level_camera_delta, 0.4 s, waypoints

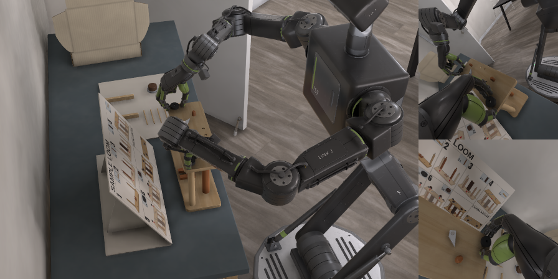R -115 1209 1469, 1 100 0, -99 1 -16, 31, tips 15 24 124, 24 70 125, 7 70 125, -10 40 64, -22 39 57. L -59 1206 1217, 0 100 -1, -20 -1 -98, 30, tips 15 -24 124, 24 -69 125, 6 -70 125, -10 -40 64, -22 -40 57. Base. Camera 1410, 0 68 73, 100 0 0

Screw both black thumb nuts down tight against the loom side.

R501498499499409500499t500501500i500500500m500500500r500501502l500500502 L501499502501415501499t500500500i500500500m500500500r500500502l500501502 B500500500
